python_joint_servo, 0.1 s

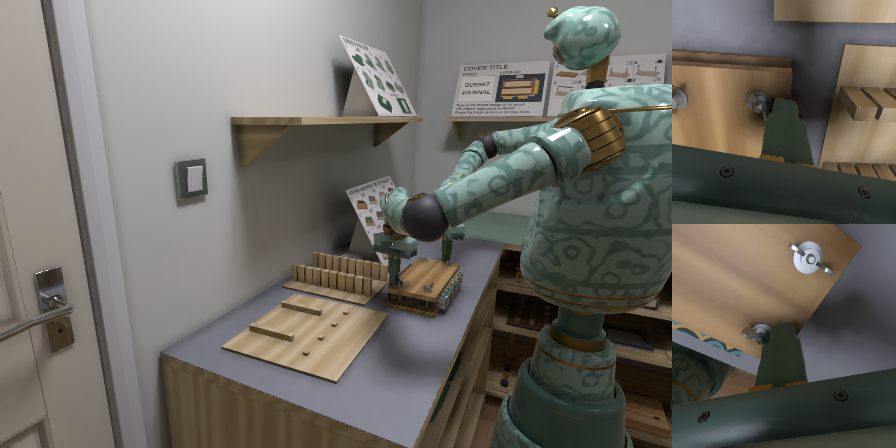R joints 87 26 -116 108 -129 77 19, 377 -101 80, 1 -1 -100, 73 -69 1, 0. L joints 62 31 -79 94 95 -103 -3, 450 140 80, 0 0 -100, 99 -12 1, 0. Torso joints 406. Base. Camera 43 1115 507, 50 -83 -25, -85 -52 0
right.servo_j([1.526, 0.457, -2.028, 1.894, -2.248, 1.339, 0.339])
right.gripper.move(0.000)
left.servo_j([1.089, 0.546, -1.380, 1.645, 1.655, -1.801, -0.052])
left.gripper.move(0.000)
torso.move(0.406)
base.move(0.000, 0.000, 0.000)

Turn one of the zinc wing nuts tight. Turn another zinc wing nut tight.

right.servo_j([1.530, 0.479, -2.041, 1.953, -2.278, 1.350, 0.378])
left.servo_j([1.092, 0.528, -1.394, 1.675, 1.650, -1.808, -0.001])
base.move(0.000, 0.000, -0.001)
